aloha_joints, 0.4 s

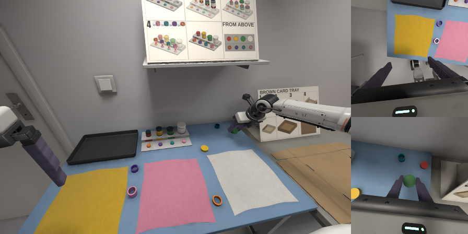R joints 101 83 -111 88 -100 52 24, 527 -580 56, 48 -13 -87, -27 -96 0, 44. L joints 123 45 -98 108 -63 98 -117, 398 189 240, 0 0 -100, 0 -100 0, 128. Torso joints 302. Base. Head -25 32. Camera 151 -38 493, 77 -36 -53, -42 -91 0
[2.139, 0.782, -1.706, 1.881, -1.107, 1.703, -2.036, 1.00, 1.770, 1.452, -1.942, 1.528, -1.749, 0.908, 0.426, 0.34, 0.302, 0.000, 0.000, 0.000, -0.434, 0.558]

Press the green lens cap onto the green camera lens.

[2.151, 0.778, -1.710, 1.873, -1.097, 1.707, -2.041, 1.00, 1.907, 1.356, -2.068, 1.679, -1.848, 0.968, 0.697, 0.26, 0.298, 0.000, 0.000, 0.000, -0.432, 0.561]
